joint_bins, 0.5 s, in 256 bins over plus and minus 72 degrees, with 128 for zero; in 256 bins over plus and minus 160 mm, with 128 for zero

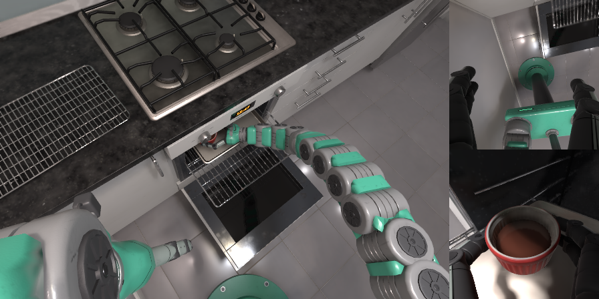R joints 30 32 -4 12 -86 -20 129, 864 -265 55, 65 68 -34, 73 -69 0, 80, tips 0 -51 145, 12 47 146, -12 46 147. L joints -16 5 0 17 -1 32 92, 527 84 587, 0 0 -100, -24 -97 0, 126, tips 0 75 145, 12 -74 147, -12 -74 147. Camera 497 -7 969, 27 -28 -92, -56 -83 9

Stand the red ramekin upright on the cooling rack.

136 121 132 139 127 125 104 132 128 128 128 128 128 128 128 128 128 128 128 128 128 128 128 128 255 128 128 128 128 128 128 128 128 128
